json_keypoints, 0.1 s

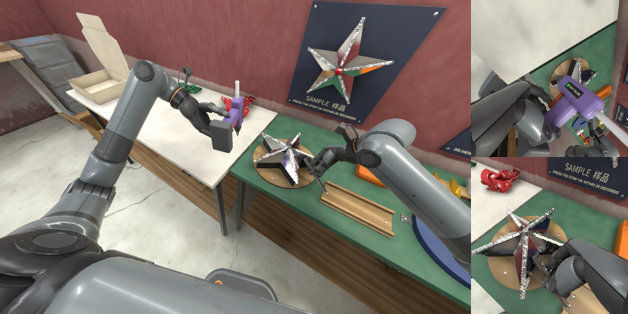R 507 -167 905, -31 47 -83, 90 -15 -41, 4, tips 17 36 123, 24 56 125, 6 56 125, -13 50 121. L 509 138 1051, -16 -99 3, -7 4 100, 38, tips 17 -22 124, 27 -86 124, 6 -66 126, -14 -66 121. Base. Camera 127 18 1339, 65 15 -75, 23 -97 0
{"right": {"points": [543.2, -222.8, 1004.1, 496.0, -165.0, 909.4, 517.1, -168.5, 899.6], "thumb": [17.0, 35.6, 122.8], "index": [24.3, 55.6, 124.6], "middle": [5.6, 55.6, 124.6], "ring": [-12.9, 50.1, 120.6]}, "left": {"points": [529.0, 255.9, 1047.5, 507.2, 138.7, 1079.5, 511.5, 136.4, 1022.1], "thumb": [17.2, -22.1, 124.0], "index": [27.2, -86.3, 124.5], "middle": [5.6, -66.4, 125.7], "ring": [-14.3, -66.1, 121.1]}, "base": [0.0, 0.0, 0.000]}

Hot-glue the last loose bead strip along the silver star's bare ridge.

{"right": {"points": [542.5, -223.1, 1006.9, 496.7, -165.5, 911.5, 514.7, -168.4, 903.2], "thumb": [17.9, 48.9, 118.2], "index": [23.3, 45.8, 120.7], "middle": [5.6, 48.8, 121.8], "ring": [-13.0, 48.4, 120.0]}, "left": {"points": [528.6, 255.9, 1048.3, 507.4, 138.4, 1072.6, 510.6, 136.7, 1030.5], "thumb": [18.5, -38.0, 120.1], "index": [27.2, -78.2, 124.5], "middle": [5.6, -53.0, 120.7], "ring": [-14.3, -65.7, 121.1]}}
